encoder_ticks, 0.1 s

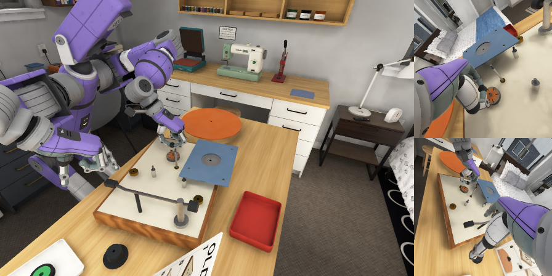R joints 138 93 -79 111 115 -83 -22, 400 -360 1065, 0 0 -100, 71 71 0, 65, tips 15 -9 124, 15 98 126, 6 44 74, -10 40 66. L joints 146 6 -106 106 74 -80 107, 485 -88 966, 0 0 -100, -100 -8 0, 5, tips 17 -32 107, 18 -59 108, 6 -45 63, -10 -42 56. Torso joints 356. Base. Camera 741 -649 1423, -19 80 -56, 97 25 3
3623,3109,1152,3312,3357,1109,1794,65,15,-9,124,15,98,126,6,44,74,-10,40,66,3710,2116,843,3250,2889,1138,3267,5,17,-32,107,18,-59,108,6,-45,63,-10,-42,56,356,0,0,2048

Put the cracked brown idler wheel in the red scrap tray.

3598,3059,1155,3370,3323,1167,1886,50,15,4,124,15,90,125,6,43,75,-10,40,67,3737,2137,878,3247,2924,1122,3221,0,20,-49,97,22,-41,97,6,-44,63,-10,-42,57,356,0,0,2048
